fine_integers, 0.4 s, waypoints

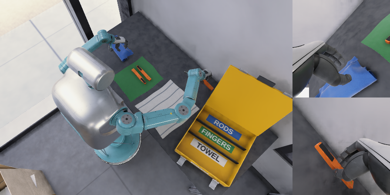R 703 -319 72, 4 -21 -98, 99 -9 6, 17, tips 15 29 124, 21 62 125, 3 61 126. L 479 290 93, 0 0 -100, -99 17 0, 36, tips 15 -21 124, 21 -72 126, 4 -73 125. Base. Camera -9 -535 1339, 24 30 -92, 71 -70 -4
70340,-31907,7168,21899,19856,-1639,1687,1540,2949,12416,2094,6152,12535,341,6121,12565,47868,28994,9320,20227,-24037,-28,3611,1524,-2137,12409,2096,-7210,12557,398,-7287,12547,0,0,0

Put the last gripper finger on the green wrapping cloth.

61447,-18356,8453,21948,19917,-1628,203,1632,4524,11953,2095,5249,12267,391,5556,12339,47872,29019,9298,20258,-24016,-36,3635,1538,-2111,12411,2099,-7204,12559,395,-7288,12550,-9,16,0
